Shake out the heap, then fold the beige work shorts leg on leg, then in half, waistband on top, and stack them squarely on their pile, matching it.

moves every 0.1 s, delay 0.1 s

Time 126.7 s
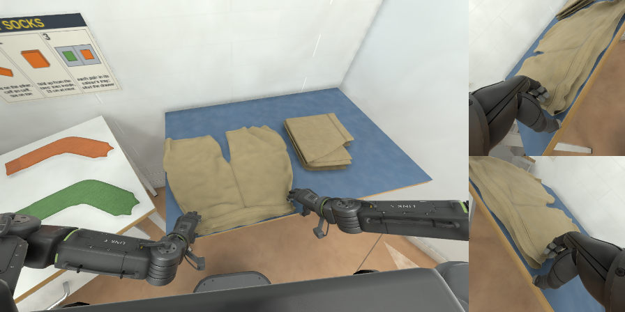C552 R558659310495599509446490583045t513510604i518568605m503568605r489568602l477570592e625568263 L471659290501599510484510402046t513490605i518432605m503432605r490431602l477430592e395592266 E495552

R499477500 L500477500e496490504
R499474499 L499475501500501500500
R500471499500501500500 L499473502500502500500e492493494
R504469502500505500500 L501473505499508500500e490488495
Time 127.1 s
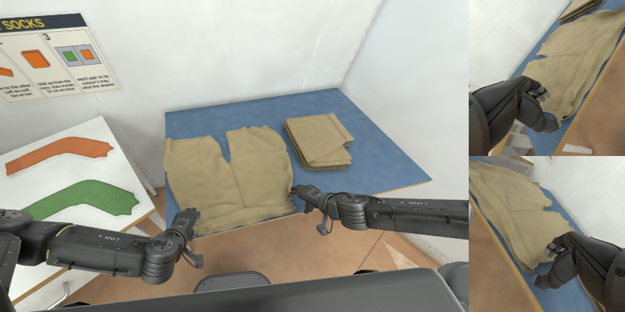C552 R558651310495599509446490584045t513510604i518568605m503568605r489568602l477570592e627564260 L471651290501599510484510402046t513490605i518432605m503432605r490431602l477430592e393589267 E495552

R509468506499508500500 L505473510498515501500e489482500
R516469512499510500500 L509474516497519501500e493475510
R522469517499511500500 L513475522497521501500e497472517
R529468521499512499500 L516475526497521501500e502470522
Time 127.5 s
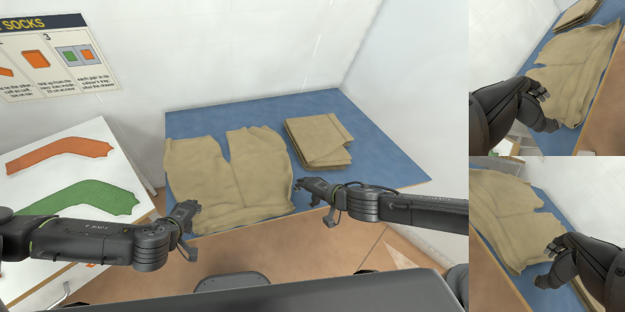C552 R560642311495600509451490587045t513510604i518568605m503568606r489568602l477570592e629560254 L472643293501600508473508404046t513490605i518432605m503432605r490431602l477430592e390583267 E495552

R534468524499512499500 L519475527497521501500
R537469526499512499500 L521475526497521501500
R538470526499512500500 L522475523497521501500
R537471525500512500500 L521476518498521501500
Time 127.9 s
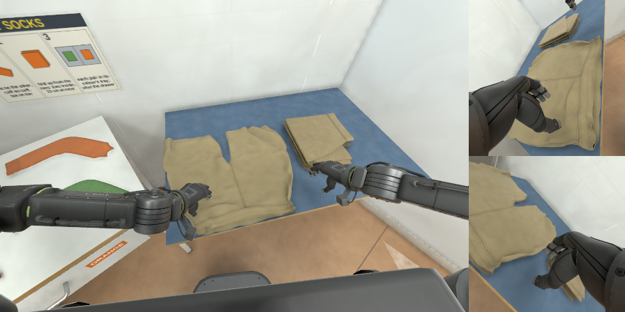C552 R571631319497600508464492593045t513510604i518568605m503568606r489568602l477570592e631556247 L478634302501600504449504414046t513490605i518432605m503432605r490431602l477430592e392573275 E495552

R536473523500512499500 L520476512498521501500
R535474521500512499500 L520476506499520500500
R534475520500513499500 L519476503499520500500e511474516
R534476520501513500500 L518476501500520499500e511472514
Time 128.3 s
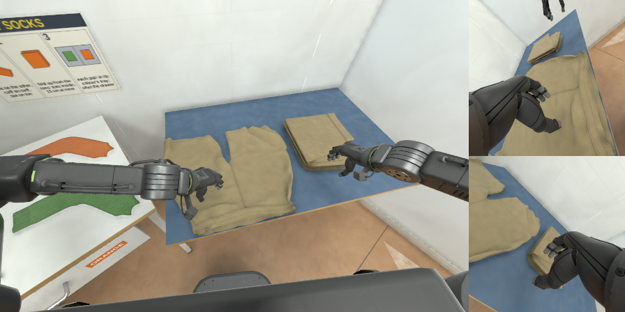C552 R585620329499600507480493598045t513510604i518568605m503568606r489568602l477570592e631555243 L486625308500600500427500432046t513490605i518432605m503432605r490431602l477430592e396564283 E495552

R535477520501513500500e499501499 L518477501500519499500
R535479519501513500500e499501501 L518477500500519499500
R535479519501513499500e499501503 L519477499500519500500
R534481517501512499500e500500505 L517478499500518500500
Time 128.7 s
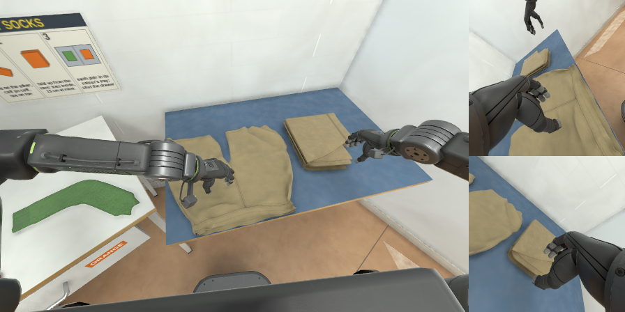C552 R598612336499600507495493600045t513510604i518568605m503568606r489568602l477570592e631554242 L493617308500600500413500451046t513490605i518432605m503432605r490431602l477430592e400555288 E495552

R532483516501511499500 L516481499500517500500
R528486514501510500500 L514484499500515500500
R525488512501509500500 L512485498500513500500
R520490509501507499500 L509488498500510499500
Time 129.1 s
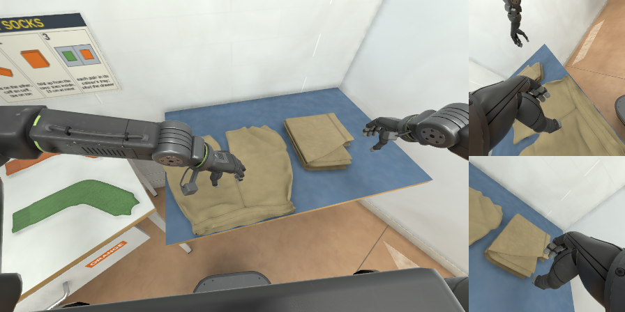C552 R610606342500600508509492599045t513510604i518568605m503568606r489568602l477570592e631554244 L499610308500600500404500470046t513490605i518432605m503432605r490431602l477430592e405548291 E495552

R516492507501505499500 L507490498500508499500
R511494505500504499500 L505493498500506499500
R507496503 L503495498500504500500
R504497501
